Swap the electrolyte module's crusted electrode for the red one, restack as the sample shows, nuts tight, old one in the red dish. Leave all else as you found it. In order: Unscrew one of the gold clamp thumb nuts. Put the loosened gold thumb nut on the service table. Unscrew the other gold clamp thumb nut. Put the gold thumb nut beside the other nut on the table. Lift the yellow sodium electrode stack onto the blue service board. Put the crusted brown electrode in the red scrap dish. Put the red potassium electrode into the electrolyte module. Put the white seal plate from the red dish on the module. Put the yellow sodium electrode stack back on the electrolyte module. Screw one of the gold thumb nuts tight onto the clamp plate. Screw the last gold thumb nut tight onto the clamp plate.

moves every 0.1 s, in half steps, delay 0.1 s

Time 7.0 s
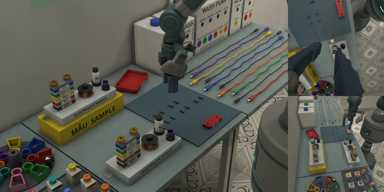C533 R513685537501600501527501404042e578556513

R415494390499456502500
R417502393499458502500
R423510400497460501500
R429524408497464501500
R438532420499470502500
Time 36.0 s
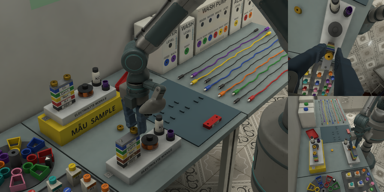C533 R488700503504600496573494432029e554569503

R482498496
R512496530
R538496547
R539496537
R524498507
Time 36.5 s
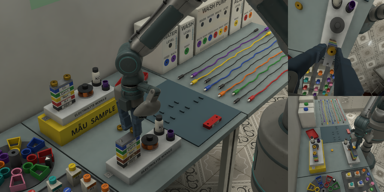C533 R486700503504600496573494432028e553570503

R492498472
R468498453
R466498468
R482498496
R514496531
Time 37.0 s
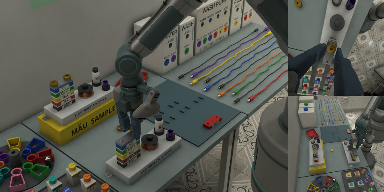C533 R484700499504600496573494432028e551571501

R538496547
R538496536
R523496506
R492498472
R469498454
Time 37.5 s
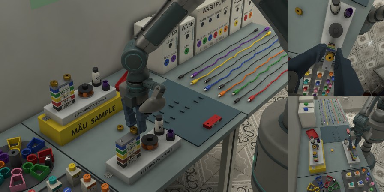C533 R489700505504600495573494432028e554569504

R465498470
R482498496
R512498530
R536496546
R538496536
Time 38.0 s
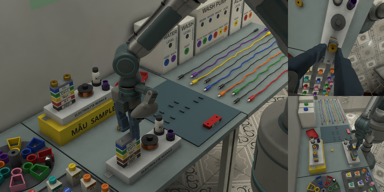C533 R484700501505600496573494432028e551571502

R524498507
R492498472
R469498454
R466498468
R482498498
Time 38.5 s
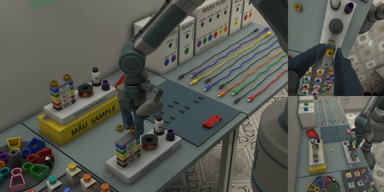C533 R485700501504600496573494432029e553570502

R512496533
R536496546
R538496533
R525498509
R514498495
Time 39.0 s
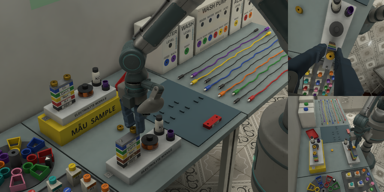C533 R488700505504600495573494432028e554569504

hold
hold
hold
hold
R490498484
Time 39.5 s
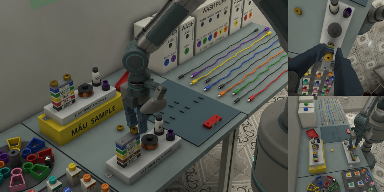C533 R489700505504600496573494432029e555568504

R481498474
R482498481503500503500
R492498500506500506500
hold
hold
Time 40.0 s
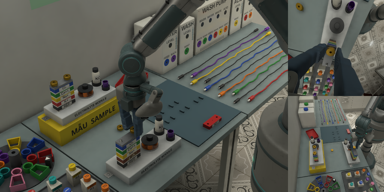C533 R486700502502600498573497432028e554569502

R500496503
hold
hold
R504498502500500500491
hold
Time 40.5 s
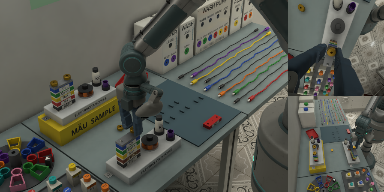C533 R485700502502600498573498432028e554569502

hold
hold
R504498502501486501500
R504498504501460501494
R507496507500438500500
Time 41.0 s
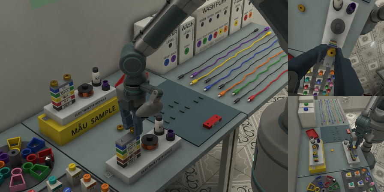C533 R486700503501600499575498434025e554569502

R506496508500432500500
R505494509500434500500
R504494509500436500500
R504494507500450500500
R503496504500474500500
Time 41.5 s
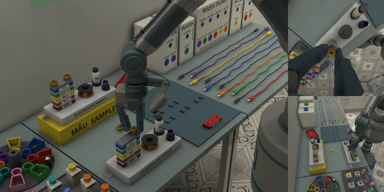C533 R486699504502600499599498483025e554569502

hold
hold
hold
R502482506
R501470516500506500500
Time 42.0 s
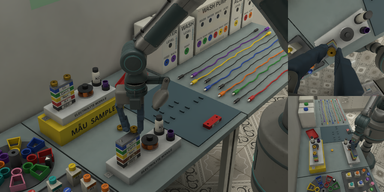C533 R486699505502600500600498495025e554569503

R498472540500514500500
R495486567500526500500
R488496598500536500500
R484498618500544500500
R484498629502548502500
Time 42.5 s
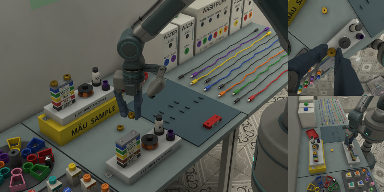C533 R484695520502600499597498475025e555568508

R486498630503548501500
R486510625503546501500
R485526616500544500500
R488552592501536502500
R491574566503526500500
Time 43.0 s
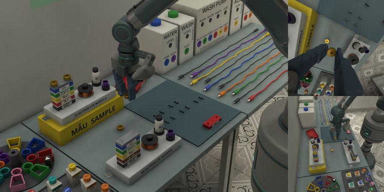C533 R479699551502600498579497439025e551575524

R497588537503514500500
R498592515
R501592501
R501588499
R501578499
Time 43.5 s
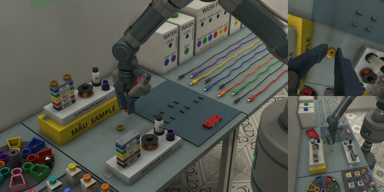C533 R478722558502600499573498432025e541588532

R501566499
R501542499
R501520499
hold
hold
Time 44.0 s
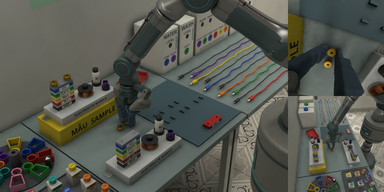C533 R478734558502600499574498432025e536597534

R503498500
hold
R503500500
R501502499
R501498499
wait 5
R503498500500500500515
hold
hold
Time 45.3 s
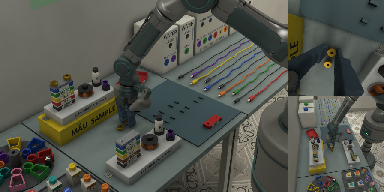C533 R478734558502600499574498432026e536597534

hold
R501496499
R503486497
R504472496
R504440496
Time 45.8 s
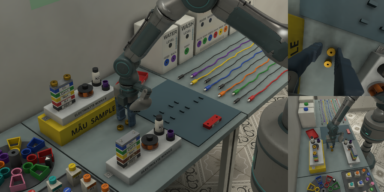C533 R478733558502600499574498432040e536597534

R506410497
R503382497501500501500
R503372497
R502374479501500501500
R503386451501500501500
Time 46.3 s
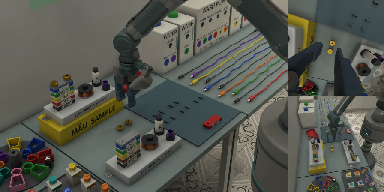C533 R479708557500600500574499432040e545583530

R505418414
R505452387
R507482371
R507494366
R507498366
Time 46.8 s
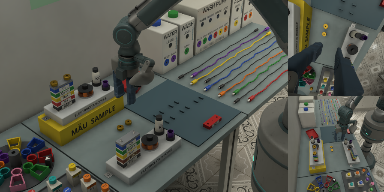C533 R480693532500600501573501432040e554571516

R508500367
R508502376
R508506387
R505528417
R505558449
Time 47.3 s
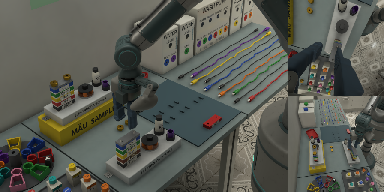C533 R481694501500600501574501432040e555568502

R502578479
R502582493
R501568501
R503550503
R498526504
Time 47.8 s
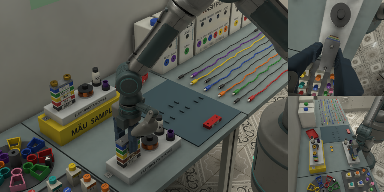C533 R481713497501600501574500432040e545576498

R498510504
hold
hold
R501498501499500501486
hold
hold
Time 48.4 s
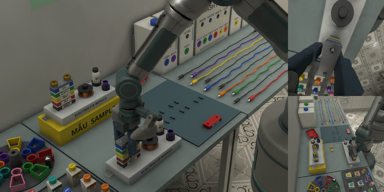C533 R481715497500600500574500432040e543578499

hold
R501496501
R503484503
R503464503500500500496
R501446501
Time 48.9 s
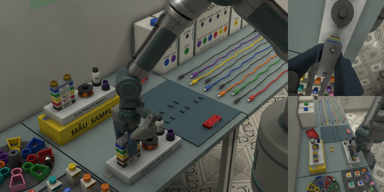C533 R481715497500600500573500432029e544578499

R501434501
R501432501
R501430501
R503432503
R505434506
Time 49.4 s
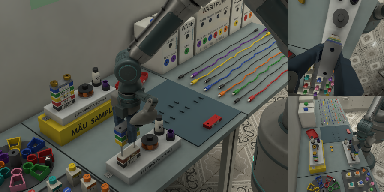C533 R481701497500600500573500432029e551571499

R510450523
R518470546
R531488578
R540494602
R546496618
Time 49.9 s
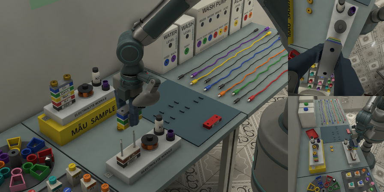C533 R484691506500600499573500432029e558566503

R549496624503500500500
R549496624
R549496624
R549496624
R549498624
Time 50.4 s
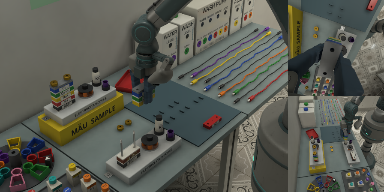C533 R495691536500600499573500432029e564563516

R546508621
R542524613
R536550592
R527574568
R515590540
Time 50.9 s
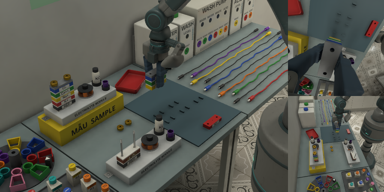C533 R506696565500600499573500432029e566566530

R506596519
R503596503
R500594497
R502582496
R500568497
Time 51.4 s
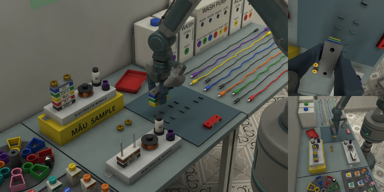C533 R507720570500600500573500432029e555578540

R501542499
R501522499
R501506499
hold
hold
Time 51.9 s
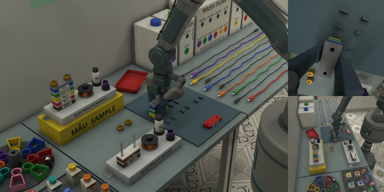C533 R507731570499600500573500432029e550585543

R501498499500500500500
hold
hold
hold
R501496499
hold
hold
hold
R501498499500500500511
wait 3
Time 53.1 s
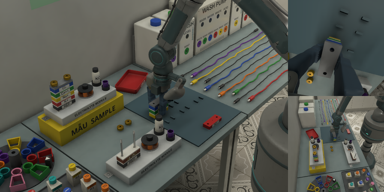C533 R507731570500600500573500432039e550585543

hold
R504490496
R505480493
R505452493
R504424496
R503396497
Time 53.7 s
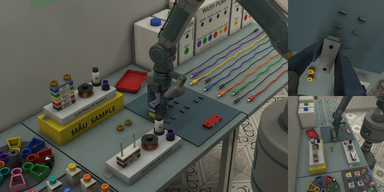C533 R508727569500600500573500432040e552582542

R503382497
R498380491
R495390480
R484420453
R472452422
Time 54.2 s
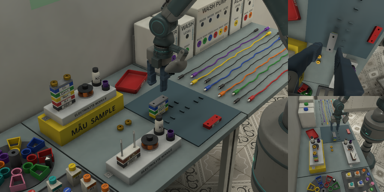C533 R508700568499600500573501432040e565567532

R463480395
R457492382
R456498375
R456500375
R456500375
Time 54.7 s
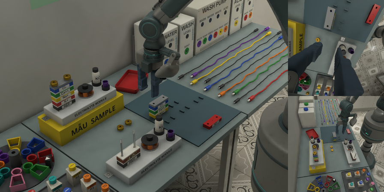C533 R498694543500600501573500432040e564564519

R456500375
R456498375
R457498376
R461504387
R466514404
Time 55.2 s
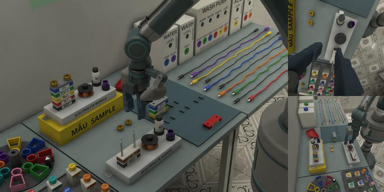C533 R487694512500600501573501432040e559566505

R477540434
R487564463
R496580487
R500582497
R503576500
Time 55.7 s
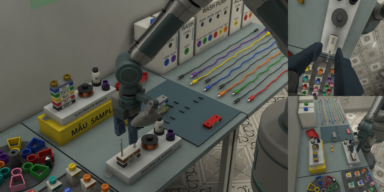C533 R481705497500600501573500432040e549573498

R501566501
R500544503
R500520506
R498502504
hold
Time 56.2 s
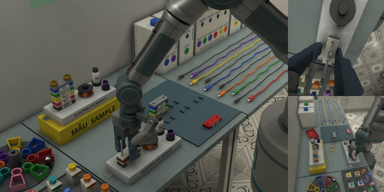C533 R481720497500600500573500432040e541581498

hold
hold
R504498502500500500485
hold
hold
hold
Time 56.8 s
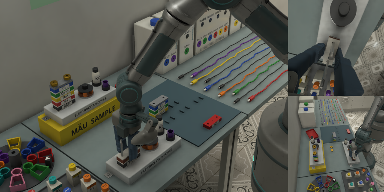C533 R481720497500600500573500432029e541581499

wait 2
R501490501
R501472501
R501452501
R503438500
R503436500
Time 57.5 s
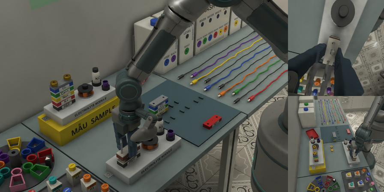C533 R481715497500600500573500432029e543578499

R503434500
R503434500
R503432500
R503436506
R504446516
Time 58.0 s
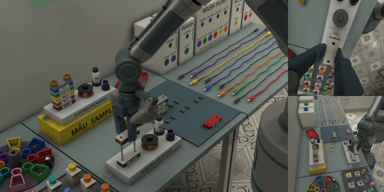C533 R481700497500600500573500432029e552570499

R507460537500496500500
R510480567500492500500
R513496598500488500500
R516504624500486500500
R519506638500484500500
